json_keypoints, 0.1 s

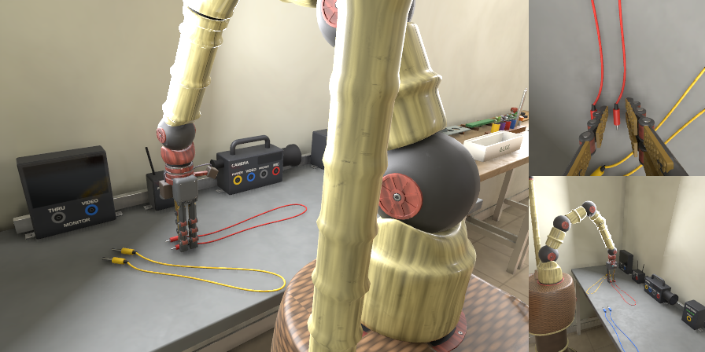R 558 117 26, 0 0 -100, -100 0 0, 30. Base. Camera -198 391 529, 76 -52 -39, -55 -83 2
{"arm": {"points": [558.6, 117.6, 145.6, 583.6, 117.0, 25.6, 533.3, 117.1, 25.7]}, "base": [0.0, 0.0, 0.000]}

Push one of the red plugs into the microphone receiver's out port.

{"arm": {"points": [558.2, 118.3, 140.8, 583.1, 117.6, 20.8, 532.9, 117.8, 20.9]}}
